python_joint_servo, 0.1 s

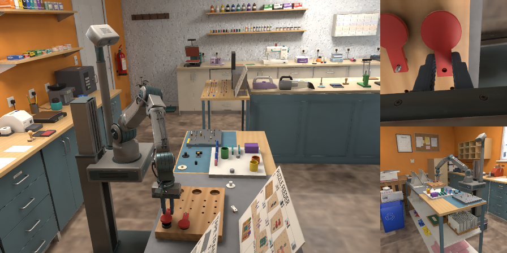R joints 41 46 -26 86 23 54 19, 376 -490 79, 0 1 -100, -100 4 0, 21. Torso joints 532. Base. Camera 592 -1512 814, -10 94 -34, 99 9 -4
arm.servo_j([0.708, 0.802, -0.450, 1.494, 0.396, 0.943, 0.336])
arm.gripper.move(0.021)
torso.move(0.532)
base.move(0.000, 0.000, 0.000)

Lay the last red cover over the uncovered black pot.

arm.servo_j([0.710, 0.810, -0.447, 1.496, 0.399, 0.933, 0.335])
arm.gripper.move(0.011)
